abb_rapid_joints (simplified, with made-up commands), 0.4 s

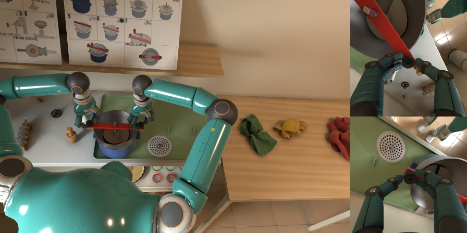R joints 117 45 -91 101 -69 78 121, 423 -37 173, -1 0 -100, -71 71 0, 24, tips 0 -20 146, 12 20 146, -12 21 147. L joints 84 64 -53 123 -81 100 -126, 372 171 172, 0 0 -100, -92 39 0, 25, tips 0 22 145, 12 -19 147, -12 -20 147. Torso joints 474. Base. Camera -162 -180 1033, 61 1 -79, 18 -98 13
T_ROB_R: MoveAbsJ [117.4,45.5,-91.0,101.2,-69.3,77.8,121.1], v10, fine, tool0;
T_ROB_R: g_MoveTo 23.8;
T_ROB_R: Set_thumb [0.0,-20.1,145.5];
T_ROB_R: Set_index [11.5,20.5,146.2];
T_ROB_R: Set_middle [-11.5,21.2,146.9];
T_ROB_L: MoveAbsJ [83.9,64.3,-52.8,122.7,-81.4,100.5,-125.8], v10, fine, tool0;
T_ROB_L: g_MoveTo 24.9;
T_ROB_L: Set_thumb [0.0,22.1,145.2];
T_ROB_L: Set_index [11.5,-19.4,146.8];
T_ROB_L: Set_middle [-11.5,-20.4,146.6];
Set_torso [473.9];
Set_base [0.0,0.0,0.0];

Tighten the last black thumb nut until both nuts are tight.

T_ROB_R: MoveAbsJ [112.6,45.0,-84.6,101.1,-72.9,82.3,67.4], v80, fine, tool0;
T_ROB_R: g_MoveTo 30.6;
T_ROB_R: Set_thumb [0.0,-24.7,145.5];
T_ROB_R: Set_index [11.5,23.3,147.2];
T_ROB_R: Set_middle [-11.5,23.7,147.0];
T_ROB_L: MoveAbsJ [86.4,65.5,-55.8,122.9,-80.5,98.3,-70.5], v30, fine, tool0;
T_ROB_L: g_MoveTo 28.9;
T_ROB_L: Set_thumb [0.0,22.6,145.1];
T_ROB_L: Set_index [11.5,-22.8,146.8];
T_ROB_L: Set_middle [-11.5,-22.4,146.6];
